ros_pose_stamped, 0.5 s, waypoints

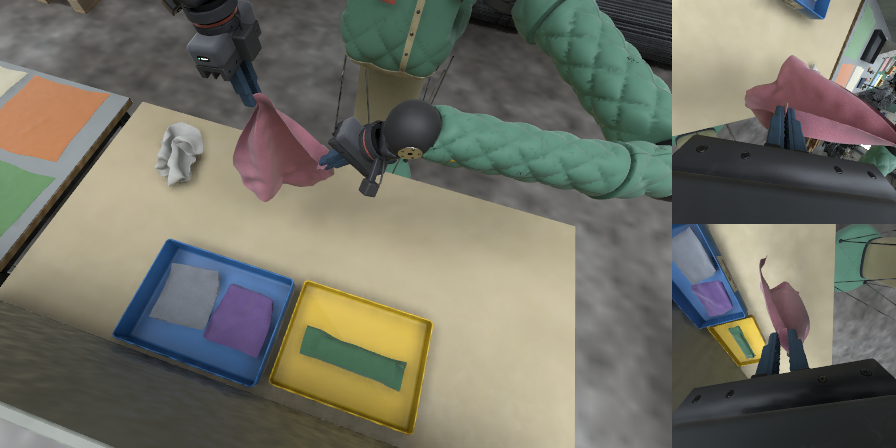R 639 -169 448, 0 17 -99, -100 1 0, 13. L 639 -31 317, -1 -67 -75, -1 -75 67, 3. Base. Camera 988 84 847, -39 -9 -92, -31 95 4
right_pose: {position: {x: 0.6394, y: -0.1694, z: 0.4483}, orientation: {x: -0.701, y: 0.708, z: 0.059, w: 0.060}}
right_gripper: {position: 0.0128}
left_pose: {position: {x: 0.6394, y: -0.0305, z: 0.3172}, orientation: {x: 0.934, y: -0.004, z: -0.001, w: 0.356}}
left_gripper: {position: 0.0030}
base: {forward: 0.0000, left: 0.0000, turn_left: 0.000}

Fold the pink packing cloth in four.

right_pose: {position: {x: 0.6393, y: -0.1695, z: 0.4484}, orientation: {x: -0.701, y: 0.708, z: 0.059, w: 0.060}}
right_gripper: {position: 0.0066}
left_pose: {position: {x: 0.6394, y: -0.0304, z: 0.3171}, orientation: {x: 0.934, y: -0.004, z: -0.001, w: 0.357}}
left_gripper: {position: 0.0000}
